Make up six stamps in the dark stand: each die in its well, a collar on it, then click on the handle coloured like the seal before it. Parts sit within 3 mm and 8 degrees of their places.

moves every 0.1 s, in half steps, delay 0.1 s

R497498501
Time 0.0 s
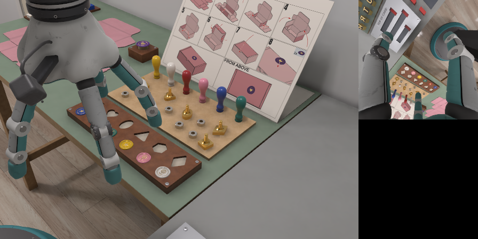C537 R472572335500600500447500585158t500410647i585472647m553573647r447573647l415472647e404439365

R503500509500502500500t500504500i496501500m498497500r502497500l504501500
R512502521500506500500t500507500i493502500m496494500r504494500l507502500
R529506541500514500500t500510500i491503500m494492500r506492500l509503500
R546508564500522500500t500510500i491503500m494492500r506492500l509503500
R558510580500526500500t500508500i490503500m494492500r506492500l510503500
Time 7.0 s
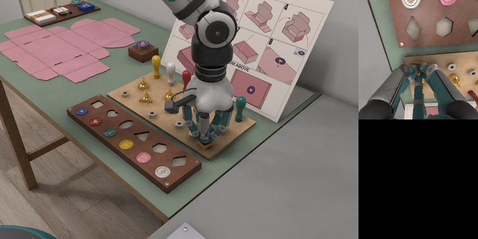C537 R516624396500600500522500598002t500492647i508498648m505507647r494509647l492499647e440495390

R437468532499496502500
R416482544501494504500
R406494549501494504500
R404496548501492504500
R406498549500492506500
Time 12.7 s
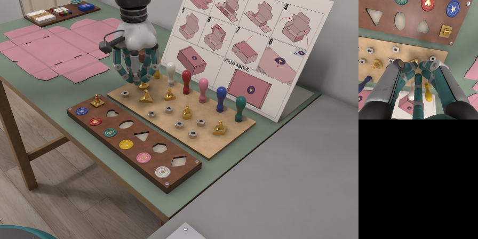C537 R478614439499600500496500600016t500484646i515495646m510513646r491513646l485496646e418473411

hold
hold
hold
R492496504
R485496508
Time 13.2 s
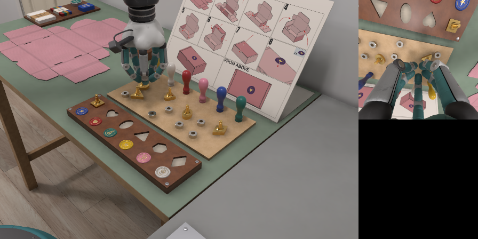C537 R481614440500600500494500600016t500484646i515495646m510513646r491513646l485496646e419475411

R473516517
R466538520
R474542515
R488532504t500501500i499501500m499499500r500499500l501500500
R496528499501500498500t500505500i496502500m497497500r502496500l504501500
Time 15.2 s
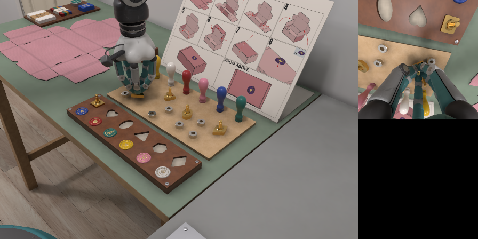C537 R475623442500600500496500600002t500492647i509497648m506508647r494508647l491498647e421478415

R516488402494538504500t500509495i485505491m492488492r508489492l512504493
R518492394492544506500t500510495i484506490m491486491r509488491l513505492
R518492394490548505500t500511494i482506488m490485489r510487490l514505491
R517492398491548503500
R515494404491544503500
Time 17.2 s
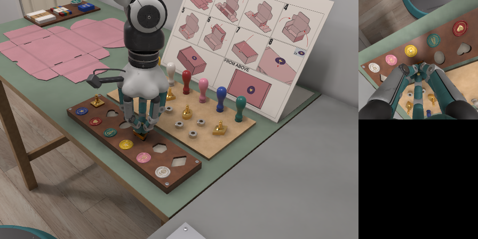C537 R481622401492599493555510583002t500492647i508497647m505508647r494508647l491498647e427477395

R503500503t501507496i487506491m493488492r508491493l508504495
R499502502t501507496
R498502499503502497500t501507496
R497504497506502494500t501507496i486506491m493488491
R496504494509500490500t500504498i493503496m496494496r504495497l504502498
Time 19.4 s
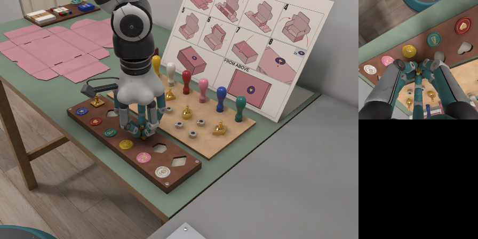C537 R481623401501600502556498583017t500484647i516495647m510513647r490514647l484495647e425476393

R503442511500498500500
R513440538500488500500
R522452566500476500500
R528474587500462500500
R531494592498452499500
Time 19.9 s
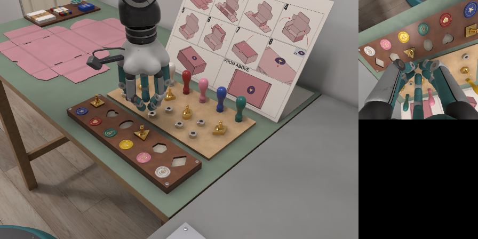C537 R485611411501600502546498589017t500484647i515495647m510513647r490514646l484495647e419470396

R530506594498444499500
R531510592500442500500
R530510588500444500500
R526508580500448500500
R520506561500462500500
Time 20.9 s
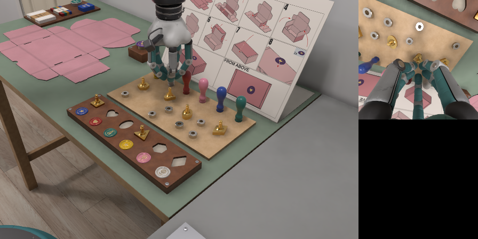C537 R496614443500600500480500598017t500484647i515495647m510513647r490514646l484495647e426483413

hold
hold
hold
R501498498
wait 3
R499530497
R499558496t500502500i498500500m499499500r501499500l502500500
R499556496t500505500i495501500m497496500r503496500l505501500
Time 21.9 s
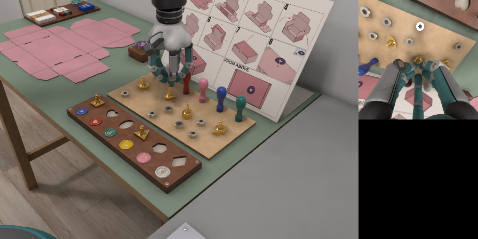C537 R496618443500600501481499598017t500484647i515495647m510513647r490513646l484495647e427484413

R499534497
R496518499t500505500i495502500m497496500r503496500l505502500
R496510499t500505500i495502500m497496500r503496500l505502500
Rt500506500i493502501m496495500r503495500l506502500
R501500498t500506499i492502501m495494501r504494501l508502501
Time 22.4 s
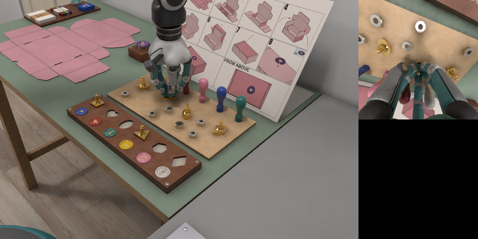C537 R496626443500600501481499598006t500490647i510497648m507510648r493510648l489497648e430489414

Rt500503498i494502497m496494499r503496497l505501497
Rt500507495i489503491m494491492r506491492l511503492
Ri488504490m493491491r507491491l511504491
Rt500508495i487504490m493491491r507490492l513504491
R499498497t500509495m492490492r508490493
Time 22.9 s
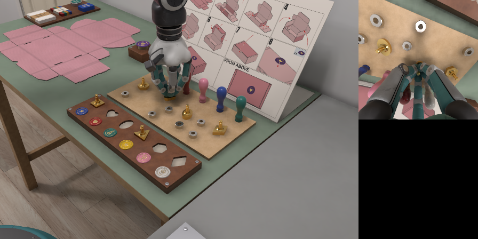C537 R496626443500600501481499598003t500491647i509497648m506508648r494508647l491497648e431490414

R499492497i486504491m492489491r508489492l514504491
R497484497t500510494m491487490r509488491l515505490
R491478495500508500500t500511494i486505491m490486489r510486490l516505489
R482480490500520500500
R474484483501538498500
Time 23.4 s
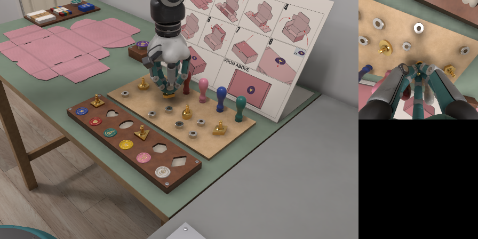C537 R495623442500600500485500599002t500492647i507497647m505508647r494508647l492498647e429488414

R468488477503554497500
R460492474505562497500
R456494473504564499500
R455496470504564499500
R457496471504564499500
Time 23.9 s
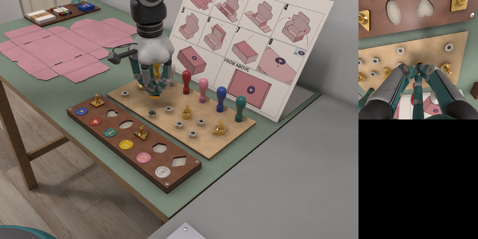C537 R485621436503600503535496593002t500492647i507498647m506508647r494508647l492497647e424480410

R457494471506564502500
R457494471506564502500
R457496471506564500500
R456496473506564500500
R454496472506564502500m489485489r510485489l516506490
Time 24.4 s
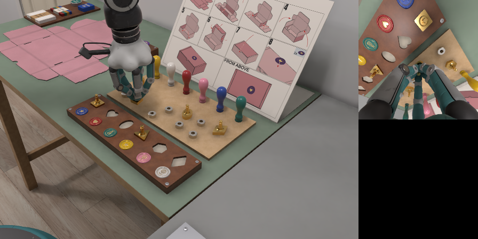C537 R474620429505600506582492557002t500492647i507498647m506508647r494508647l492497647e419473406

R456496473506564502500
R460494474508564503500
R464496475508564503500
R471496480508562503500
R476498484508558503500
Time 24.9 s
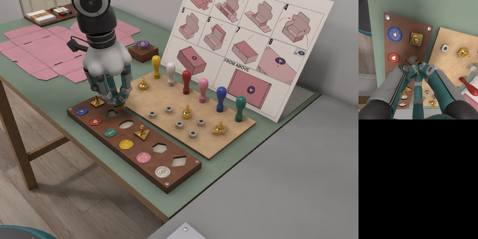C537 R463619423508599508600492501002t500492647i508498647m505508647r494508647l491497647e414467403

R485496489506544502500
R490498492504528501500
R495498496502514501500
hold
hold
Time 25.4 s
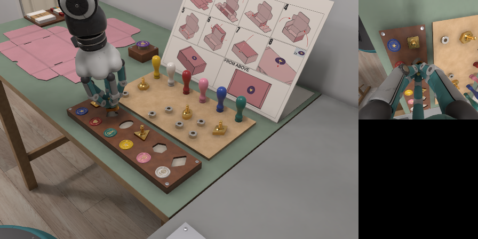C537 R461619421509599509596494471002t500492647i508498647m505508647r494508647l491497647e412466401

R498508499499496497500
R496518501499494496500
R496516501499494496500
R497510497
R497504495i486506491r511485488l516507489
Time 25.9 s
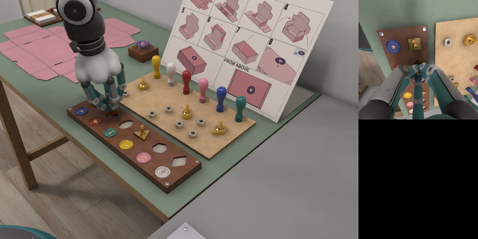C537 R460622421511599509596491475002t500492647i508498647m505508647r494508647l491497647e414467402

R496500494
R495500496
R497502497
R500504500496500505500
R503504503491502510500t499508495i490504493m492489491r508488491l512505492
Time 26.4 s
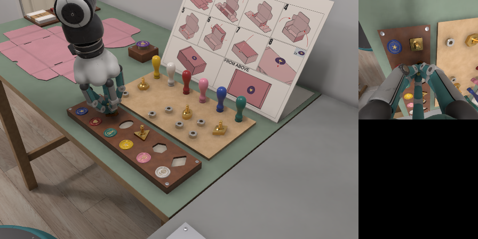C537 R460623421511599509596491475002t500492647i508498647m505508647r494508647l491498647e414467402

R505504504487500513500t500503498i496501498m497496497r503496497l504502497
R503502503487500513500t500499500i501500500m500501500r500501500l499500500
R502500501491500508500
Rt500499500m501500500r499500500l499500500
Rt500499500i501500500m501500500r499500500l499500500
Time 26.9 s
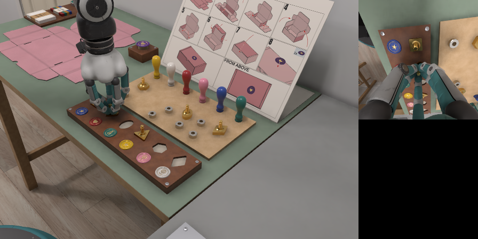C537 R460624421502600499597498475006t500490647i510497648m506510648r493510648l490497648e416470405

Rt500497499i503499499m502502499r498502499l497499499
Rt500494500i507498499m504505499r496505499l494498499
Ri506498499m503504499r497504499
Rm502502500r499502500l497498500
R499496497t500499500i501499500
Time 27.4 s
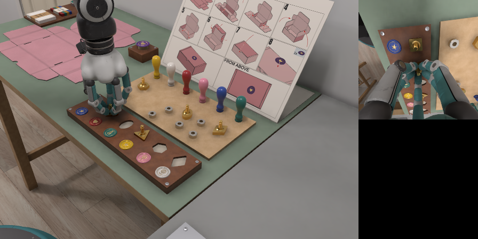C537 R460624421502600499597498475016t500485647i515495646m510514647r490514647l484496646e417470406

R499490497m500499500r501499500
R500480500
R501458504
R508440515500498500500
R522440543500494500500
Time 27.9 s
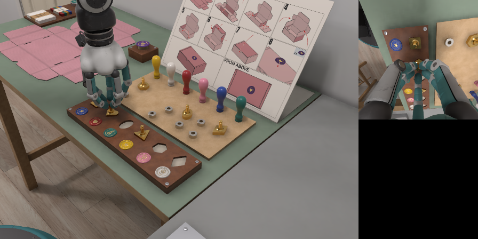C537 R461618422502600499597498475016t500484647i515495646m510513647r491513647l484495646e413468405

R535456573499488502500
R544482590499482502500
R545502595501476503500
R543512592501474503500
R540512583502476501500
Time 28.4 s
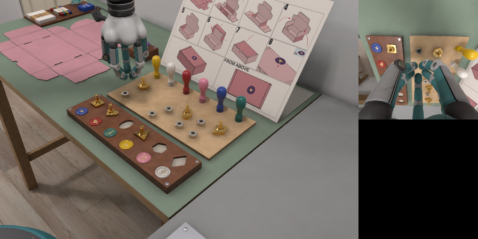C537 R471612443501600499600499490016t500484647i515495646m510513647r491513647l484495646e413469411

R530510563502482501500
R518506540502490501500
R510500516
hold
hold
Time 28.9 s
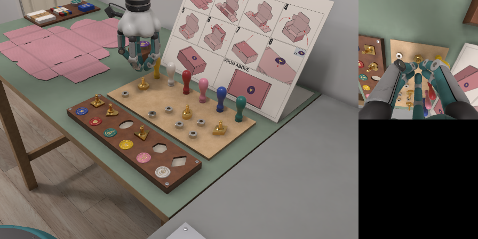C537 R477614456500600500600500502016t500484647i515495646m510513647r491513647l484495646e417477419

R499498497500498500500
hold
hold
R501530498
R501558498t500502500i499500500m498498500r501498500l501501500
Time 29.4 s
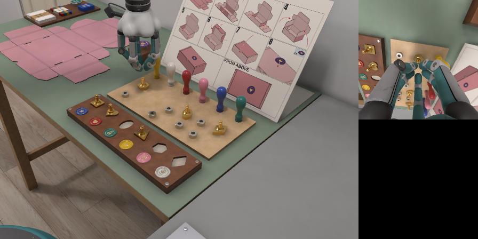C537 R477614456500600500600500503016t500484647i515495646m510513647r491513647l484495646e417477419

R499558497t500505500i496501500m496496500r503496500l504502500
R499534497t500505500m496496500r503496500
R499518497t500506500i496502500m496495500r503495500l505501500
R499510497t500506500i496502500m496495499r504495500l505501500
Rt500506500i495502500m495493502r505494501l506502500
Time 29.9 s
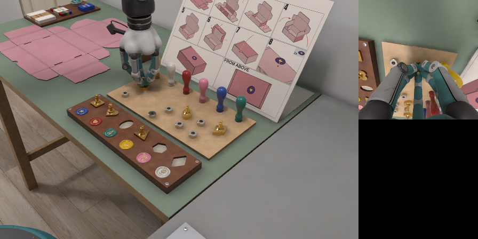C537 R477625456500600500600500503006t500489648i512496647m506509648r493509648l488496647e422484422

Rt500501499i494502500m498496501r501498499l507502500
Ri492502501m499498497l509503501
Rt500508497i491503500m496494496r505494497l508503499
Rt500513495i489504492m492488492r508489494l512504491
Rt500512494i489503490m490486492r509488493l512504489
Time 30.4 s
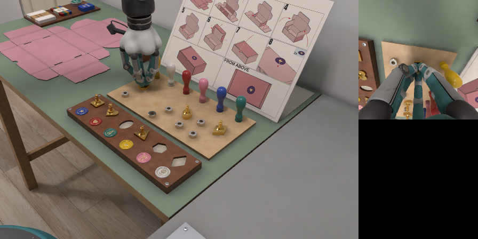C537 R477625456500600500600500503003t500490649i509497651m505508650r495508649l491497651e422484422

Rt500512494i488503489m489485491r509487492l514504489
R499496497t500513493r510486491l515505490
R498490493t500514492m489484489r510486490l516506489
R504480470500496500500t500515491i487504491m488483488r511485489l517506488
R512474443500490500500t500516491i486504491m487482488r512483488l518506488
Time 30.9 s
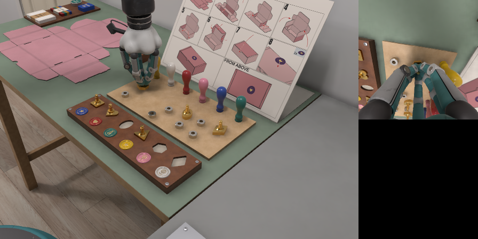C537 R477624455500600500600500503001t500491649i509497647m505507651r495507649l491497648e422483421

R519480418501478504500t500516491i485504491m486482487
R521490404500470506500
R524494396500464506500
R526494395498460506500
R524494396497460508500
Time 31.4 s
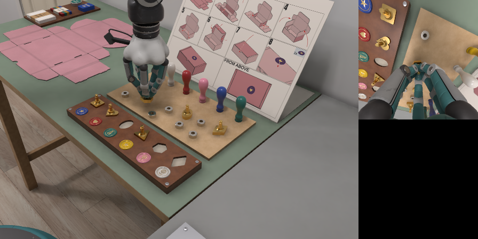C537 R483621432496600500596504527001t500491649i509498647m505507651r496507649l492497648e424479410

R524494396499460508500
R524494396502460507500t500516490i486503491m485482486l517507488
R524494396502460507500
R522496400500462506500
R522496408500464506500i487503492r512483487
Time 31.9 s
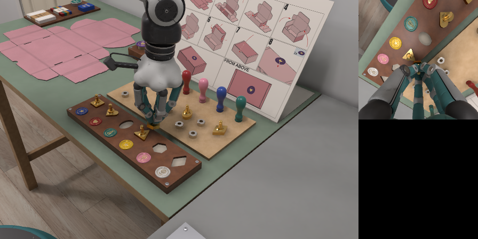C537 R489620404489599498579509560001t500491648i509498647m505507651r495508650l491498648e429480396

R516496432501472504500
R509496454501482503500
R502498480499492502500i488502493m484482486
R500498494
R497498501498500499500
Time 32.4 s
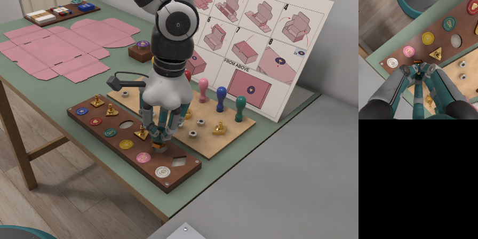C537 R492619391486599497567512573001t500491648i509498647m505507651r496508649l491498648e431482388

hold
hold
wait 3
R497498501
hold
hold
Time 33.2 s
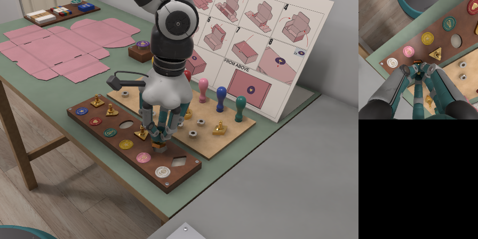C537 R492619391487599496567512573001t500491648i509497647m505507651r496508649l491498648e431482389

Rt501517490m483481485r513482487
hold
R499502497507500498500
R497510495517500493500
R497514495520500490500
R499510497
